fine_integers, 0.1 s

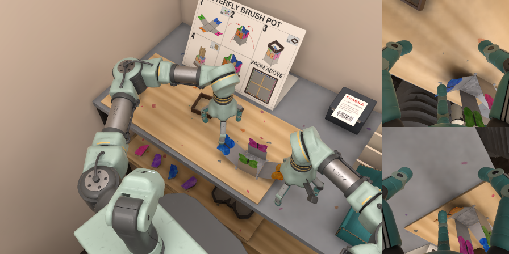R 467 -67 66, 1 0 -100, -50 87 -1, 105, tips 0 -63 147, 54 31 147, -51 23 147. L 484 233 66, -1 0 -100, 97 -23 -1, 107, tips 0 63 147, 54 -32 146, -46 -35 147. Base. Camera -27 -249 1068, 36 45 -82, 73 -69 -6
46724,-6701,6592,-8040,30298,-88,10509,0,-6293,14674,5435,3117,14671,-5120,2277,14685,48388,23308,6580,-24565,-19519,64,10675,0,6287,14663,5441,-3161,14634,-4647,-3527,14694,0,0,0

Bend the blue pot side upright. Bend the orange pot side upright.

46135,-4919,8183,-8355,30265,-41,11984,0,-6259,14618,5437,3110,14658,-6420,4477,14285,48848,21697,8255,-24448,-19689,79,11802,0,6291,14661,5466,-3181,14631,-6847,-3127,14394,-9,13,-3
